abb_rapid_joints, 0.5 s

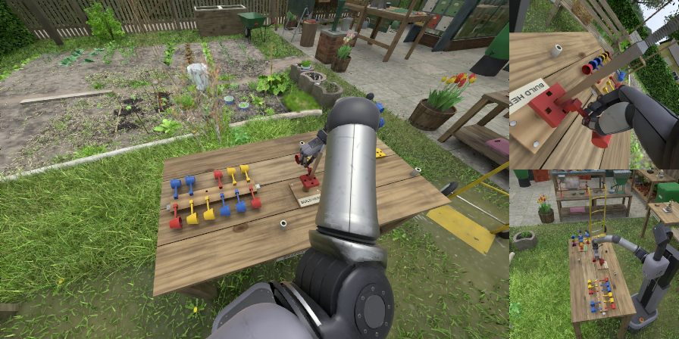R joints 127 39 -40 65 -139 84 34, 388 -472 129, 0 1 -100, 27 96 1, 1, tips 12 32 104, 20 45 106, 5 46 105, -8 37 47. Torso joints 757. Base. Head -33 50. Camera 115 -45 645, 54 -35 -77, -54 -84 0
MoveAbsJ [126.6,39.2,-39.7,65.3,-139.2,83.9,34.4], vmax, fine, tool0;
g_MoveTo 1.3;
Set_thumb [12.0,31.5,104.1];
Set_index [19.6,45.0,105.5];
Set_middle [4.8,45.7,105.3];
Set_ring [-8.4,36.6,46.5];
Set_torso [756.8];
Set_base [0.0,0.0,0.0];
Set_head [-33.0,49.9];

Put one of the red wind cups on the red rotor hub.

MoveAbsJ [130.7,41.9,-40.3,69.2,-136.1,80.6,29.8], vmax, fine, tool0;
g_MoveTo 0.0;
Set_thumb [13.8,44.4,99.6];
Set_index [18.1,38.2,102.8];
Set_middle [4.4,40.0,102.0];
Set_ring [-8.4,36.7,46.6];
Set_base [-0.1,-0.2,0.0];
Set_head [-32.9,49.9];
